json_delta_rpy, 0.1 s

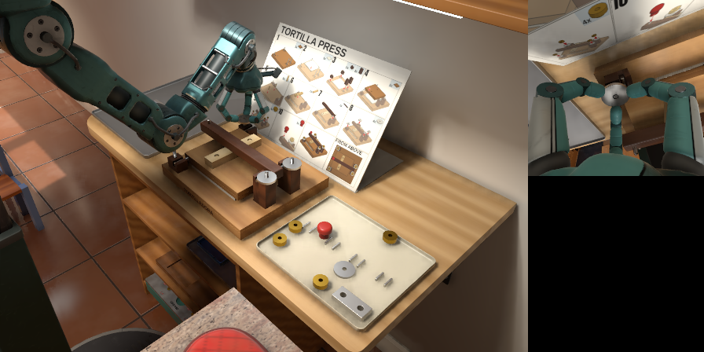R 569 12 74, -9 -7 -99, -81 -58 12, 34, tips 0 -26 136, 22 13 136, -21 12 136. Base. Camera -172 -780 723, 57 55 -61, 69 -72 -1

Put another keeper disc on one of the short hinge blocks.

{"arm": {"position": {"x": -0.2, "y": 0.5, "z": -6.3}, "grip": 0.13}}
